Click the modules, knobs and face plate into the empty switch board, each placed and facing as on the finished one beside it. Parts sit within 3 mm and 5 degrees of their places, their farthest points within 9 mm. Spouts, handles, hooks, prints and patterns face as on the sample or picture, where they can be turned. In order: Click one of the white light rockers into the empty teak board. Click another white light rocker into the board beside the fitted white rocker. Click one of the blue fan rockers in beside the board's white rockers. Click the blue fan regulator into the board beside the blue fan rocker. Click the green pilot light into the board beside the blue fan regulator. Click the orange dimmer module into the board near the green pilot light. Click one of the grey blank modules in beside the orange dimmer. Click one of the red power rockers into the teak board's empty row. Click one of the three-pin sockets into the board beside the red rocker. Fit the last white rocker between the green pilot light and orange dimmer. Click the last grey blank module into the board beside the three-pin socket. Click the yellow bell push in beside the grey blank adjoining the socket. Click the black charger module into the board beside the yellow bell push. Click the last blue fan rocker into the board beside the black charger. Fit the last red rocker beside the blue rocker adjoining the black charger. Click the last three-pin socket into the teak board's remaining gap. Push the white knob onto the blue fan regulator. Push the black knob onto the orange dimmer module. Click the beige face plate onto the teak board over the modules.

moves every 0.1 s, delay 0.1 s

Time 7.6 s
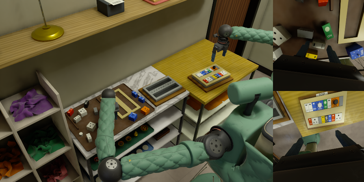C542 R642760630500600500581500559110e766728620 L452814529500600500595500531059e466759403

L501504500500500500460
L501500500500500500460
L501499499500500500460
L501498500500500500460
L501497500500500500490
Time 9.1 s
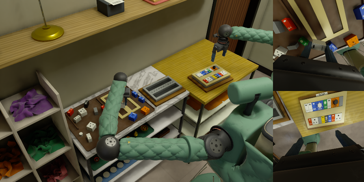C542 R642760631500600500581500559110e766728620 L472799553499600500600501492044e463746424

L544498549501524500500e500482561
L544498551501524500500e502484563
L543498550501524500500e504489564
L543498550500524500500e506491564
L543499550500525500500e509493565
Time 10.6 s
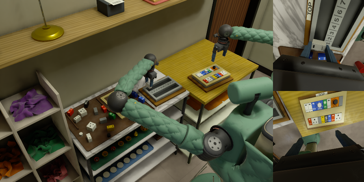C542 R643760631500600500581500559110e766728620 L517802606500600500559500419044e471734489

L499499498
L498501497
L498504496500501499500
L498506497
L499508498
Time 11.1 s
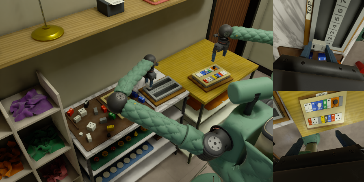C542 R643760631500600500581500559110e766728620 L516803606500600500558500419044e470735488

L500511498e501504507
L500514498
L500514499
L500515499
L500516499
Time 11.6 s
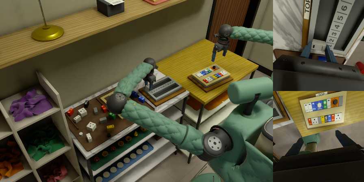C542 R643760631500600500581500559110e766728620 L516810606500600500558500419044e469737489

L499518499
L499521499
L499521499
L499521499
L499520499
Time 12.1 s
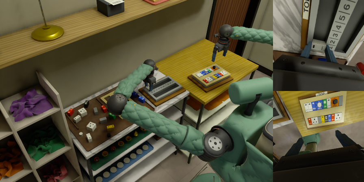C542 R643760630500600500581500559110e766728620 L516812606500600501558500419044e469739490

L499512499
L499504499
L499502499
hold
hold
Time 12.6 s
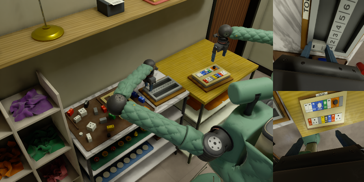C542 R642760631500600500581500559110e766728620 L516812606500600500558500419044e469740489

hold
L499502499500500500512
hold
hold
hold
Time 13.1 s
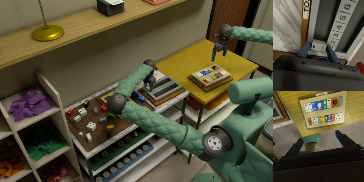C542 R642760631500600500581500559110e766728620 L516813606501600500558500419056e469740489

L501498498
L501491498e503496505
L499482497500500500503
L494473491
L487468483
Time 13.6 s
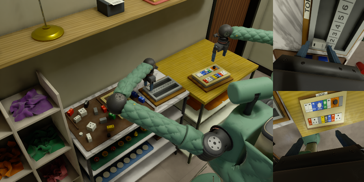C542 R642760631500600500581500559110e766728620 L516810606500600500558500419059e469737489

L475475470500501500500
L464486459500502500500e488504457
L458494452500502500500e487509450
L458497451500502500500e489511449
L459499453e491514451
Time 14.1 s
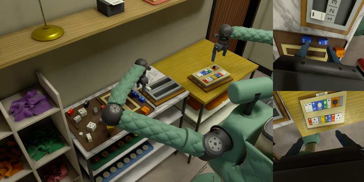C542 R642760630500600500581500559110e766728620 L500800587500600500556500417059e464737468

L459499453500502500500e493515451
L458499451e495517451
L460499452500502500500e497517453
L459499452e499518454
L459499452499502500500e501517456
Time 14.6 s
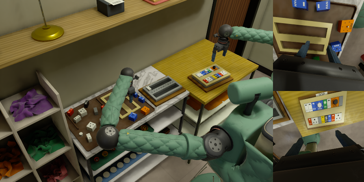C542 R642760630500600500581500559110e766728620 L478800562501600501553501415059e461745438

L459499452499502500500e503518458
L460498454500502501500e504519461
L459499453500502501500e506518461
L460499453
L460499453499502500500
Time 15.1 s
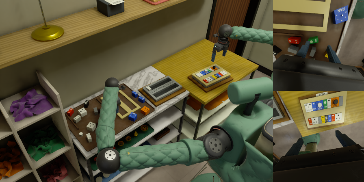C542 R642760630500600500581500559110e766728620 L456800537501600501550501414059e464755413

L461498454
L460498453500502500500
L460499453500502501500
L461501454e509513477
L462503455499501501500e509511479
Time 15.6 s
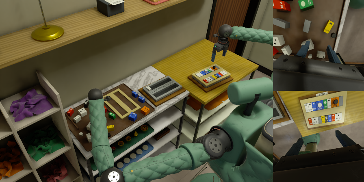C542 R642760630500600500581500559110e766728620 L434800511501600501547500412059e469766393

L468508462500502500500
L475513470
L485515481
L493514491
L499507498
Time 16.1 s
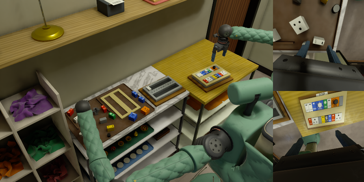C542 R642760630500600500581500559110e766728620 L420807496501600501546500411059e473773383

hold
L502498500
hold
L501500500
L502506500499501501500
L503514500
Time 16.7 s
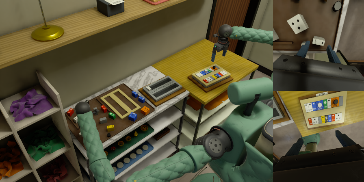C542 R642760630500600500581500559110e766728620 L419808495501600501546500411059e474773383

L503516500
L501514500
L501508500
L501504499500500501460
L501500500500500501460
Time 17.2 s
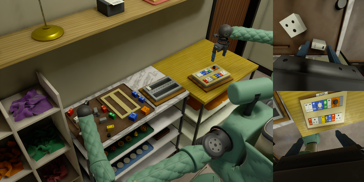C542 R642760630500600500581500559110e766728620 L420816496500600500545500411059e474774382

L501499500500500500460
L502498500500500500490
L502497499500500500490
L501490499500500500490
L501480500
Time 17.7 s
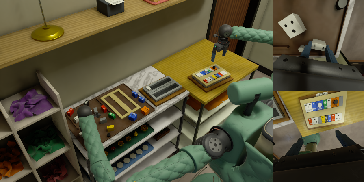C542 R642760630500600500581500559110e766728620 L420817496499600499545500411044e474775382

L504466503500498500500
L508459507500495500500
L519464519500485500500e492483518
L529476531500475500500
L534487537500469500500
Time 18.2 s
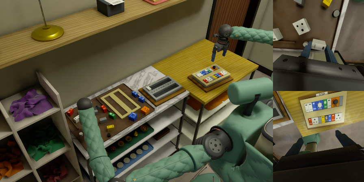C542 R642760630500600500581500559110e766728620 L423802499500600500554500416044e472771386

L536495538500468500500
L534498536500468500500
L535498537500467500500e490482528
L535498538500467500500e490480531
L535497537501468500500e491481532
